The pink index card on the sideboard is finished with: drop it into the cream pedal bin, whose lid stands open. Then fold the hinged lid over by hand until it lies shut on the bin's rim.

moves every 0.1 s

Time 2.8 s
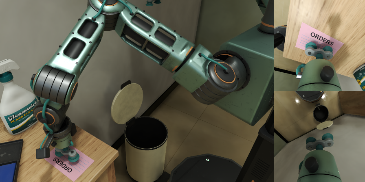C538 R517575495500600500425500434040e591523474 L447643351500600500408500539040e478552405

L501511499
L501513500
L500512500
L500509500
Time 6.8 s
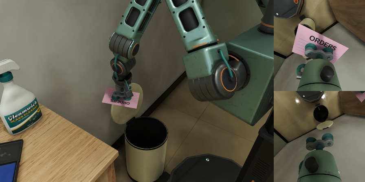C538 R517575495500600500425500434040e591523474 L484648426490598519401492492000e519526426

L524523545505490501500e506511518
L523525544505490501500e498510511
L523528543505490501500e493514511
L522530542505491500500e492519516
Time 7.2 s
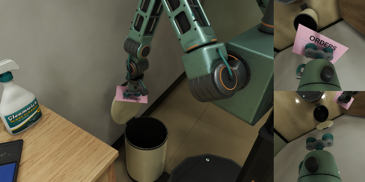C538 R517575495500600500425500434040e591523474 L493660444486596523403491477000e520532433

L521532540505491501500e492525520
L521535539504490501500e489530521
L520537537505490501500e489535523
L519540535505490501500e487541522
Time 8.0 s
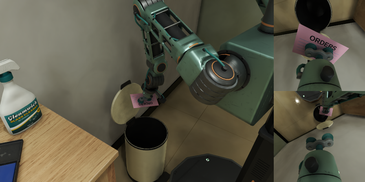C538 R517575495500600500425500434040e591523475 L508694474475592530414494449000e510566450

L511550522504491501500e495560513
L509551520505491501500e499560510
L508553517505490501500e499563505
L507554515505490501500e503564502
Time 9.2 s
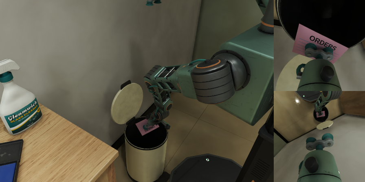C538 R517575495500600500425500434040e591523475 L512758489462587533434500425000e521639446

L498514501
hold
L500501500
L501500500500500500500
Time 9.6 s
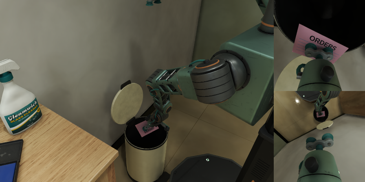C538 R517575495500600500425500434040e591523475 L512761489463587533433500426000e523643445

hold
R500503500e500503500 L500503500e499503500
R500510500e500510500 L500510500e499510500
R500517500e500518500 L500518500e499517500
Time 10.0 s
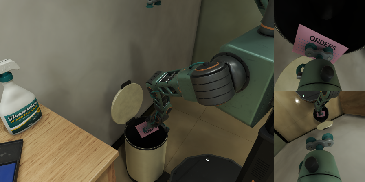C538 R517578495500600500425500434040e591525475 L512764489463587533433500426000e523645444

R500520500e500521499 L500520500e499520501
R500518500e500519499 L500518500e499517501
R500511500e500512499 L500510500e499510501
L500503500
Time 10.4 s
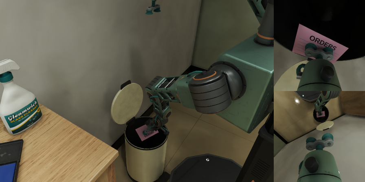C538 R517584495500600500425500434040e591532474 L512770489463587533433500426000e522652445

hold
hold
hold
R500500500 L500500500500500500530
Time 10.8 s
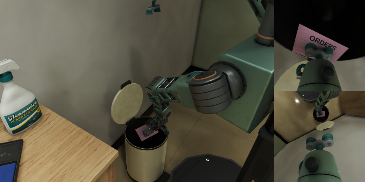C538 R517584495500600500425500434040e591532474 L512770489463587533433500426000e523652445

hold
hold
hold
hold
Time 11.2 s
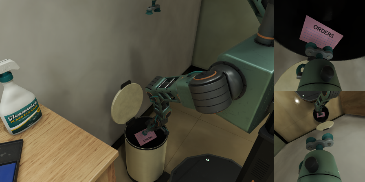C538 R517584495500600500425500434040e591532474 L512770489463587533433500426040e523652445

hold
L500498500
L500491500502500502500
L499481501505500505500
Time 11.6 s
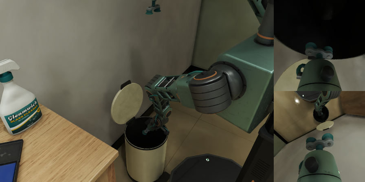C538 R517584495500600500425500434040e591532474 L512767489461585535433500426040e522651445

L497466502509500509500
L495455504512500513500e485475508
L491449507513500515500e483477505
L488448509514499515500e485480503
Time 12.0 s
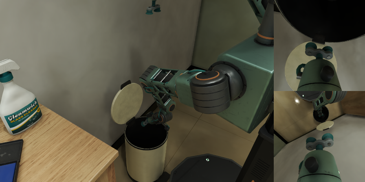C538 R517584495500600500425500434040e591532474 L509748491447569548433500426040e516641449

L486449511514499515500
L483450514514500515500
L481452516514500515500
L478454518514499515500
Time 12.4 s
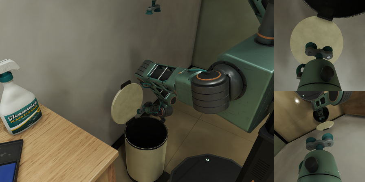C538 R517584495500600500425500434040e591532474 L502727497434546560433501426040e511634449

L474456520514499516500
L472459523514500516500
L469463525514500516500
L470471525513499514500
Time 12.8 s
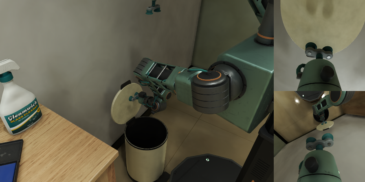C538 R517584495500600500425500434040e591532474 L490711507427518566433500425040e510632449

L476481521509500510500
L485491514505500505500
L492497507502500502500
hold
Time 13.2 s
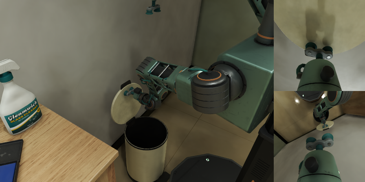C538 R517584495500600500425500434040e591532474 L484707512426508566433500425040e512632451

L500500500
hold
L500500500500500500460
L499500501
L497500503
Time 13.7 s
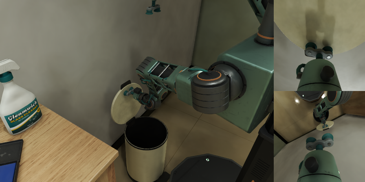C538 R517584495500600500425500434040e591532474 L484707512426509566433500425000e512632451

L496500505
L496500505
L496500504
L497500503
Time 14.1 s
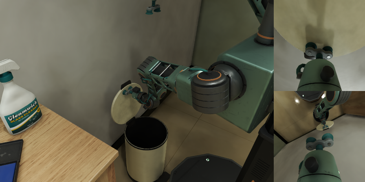C538 R517584495500600500425500434040e591532474 L482707514426508566433500425000e514632452

L498500502
hold
hold
L500500501
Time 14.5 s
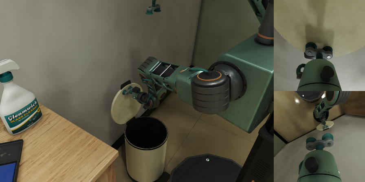C538 R517584495500600500425500434040e591532474 L482707514426508566433500425000e514632452

L503499498501501501500
L507499494503501503500
L514499486506500506500
L521500480509500509500
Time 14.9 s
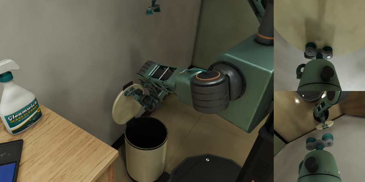C538 R517584495500600500425500434040e591532474 L486707510425498566434500425000e513636450

L525502476510500511500
L527504475511501511500
L528506475510501510500
L527508476508501509500
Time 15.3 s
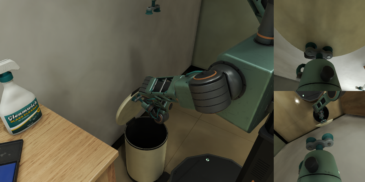C538 R517584495500600500425500434040e591532474 L497710500428475565433500425000e515650443

L522508480506501506500e504516490
L518507485504501504500e499502498
L514506488502501501530e495490505
L512507489499501498500e496486509
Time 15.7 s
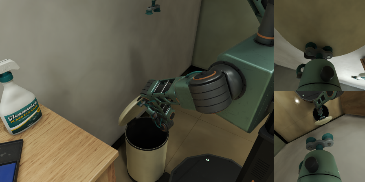C538 R517584495500600500425500434040e591532474 L504712494430465562434500425000e517654441

L512508488495501495500e497487508
L514509486492501491500
L515509485490501489500
L517510484488501487500
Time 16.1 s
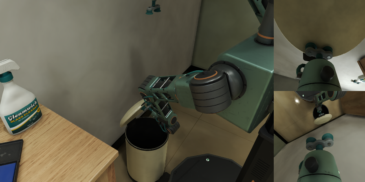C538 R517584495500600500425500434040e591532475 L511716488427482566433500426040e515650442

L519511483486500486500
L521513481486500485500
L524516478487500485500
L527520474487500486500
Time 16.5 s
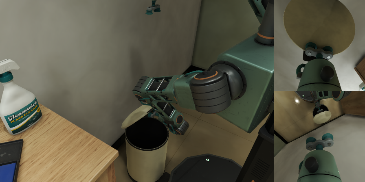C538 R517584495500600500425500434040e591532475 L520723480426511566433500425040e509648440

L529524472487500486500
L530529473488501486500
L528534474488501487500
L525539477489500489500
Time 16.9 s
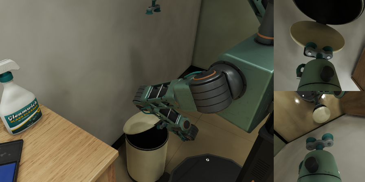C538 R517584495500600500425500434040e591532475 L533736468431537562433500426040e508656433

L521543481490500490500
L517546484491500490500
L514548487492500491500
L511546491493500492500
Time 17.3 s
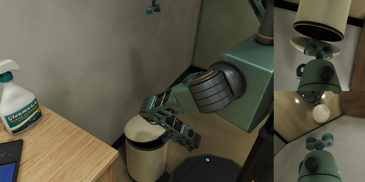C538 R517584495500600500425500434040e591532475 L540756462437553556433500425040e515666427

L508543493494501493500
L504532496496501495500
L502520498497500497500
L501511499
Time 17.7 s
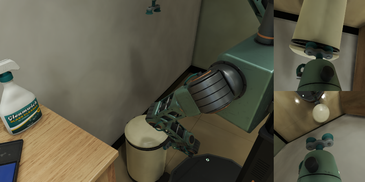C538 R517584495500600500425500434040e591532475 L541768461440560553433500426040e522672424

L501506500
L500503500
L500502500
L500503500
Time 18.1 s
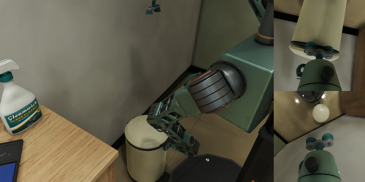C538 R517584495500600500425500434040e591532475 L541770461441560553433500426040e523673423

L501503500
L500502500
L500502500
L500503500
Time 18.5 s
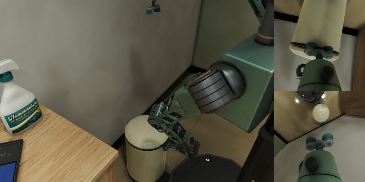C538 R517584495500600500425500434040e591532475 L541771461441560553433500426040e524673423

L500503500
L500504500
L500505500
hold
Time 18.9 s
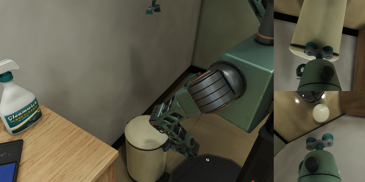C538 R517584495500600500425500434040e591532475 L541773461440560553433500426040e526674423

hold
L501500499
L505500496
L510499490
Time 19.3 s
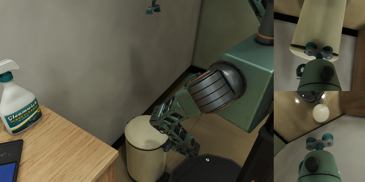C538 R517584495500600500425500434040e591532475 L543773460441560553433500426040e526675422

L518495483
L523489478
L521478481
L513469487
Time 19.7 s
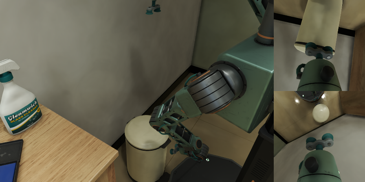C538 R517584495500600500425500434040e591532475 L551768452441560553433500426040e526675422

L506472494
L503481497
L500491499
hold
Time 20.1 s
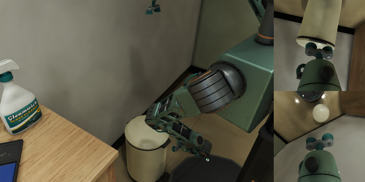C538 R517584495500600500425500434040e591532475 L552759450441560553433500426040e521673422

hold
L500500501
hold
hold
hold
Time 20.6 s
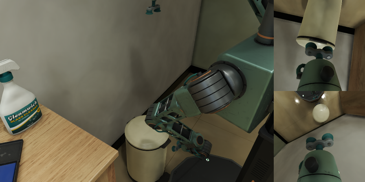C538 R517584495500600500425500434040e591532475 L552759451441560553433500426040e521673422

hold
hold
hold
hold
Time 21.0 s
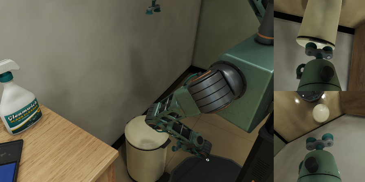C538 R517584495500600500425500434040e591532475 L552759451441560553433500426040e521673422

done
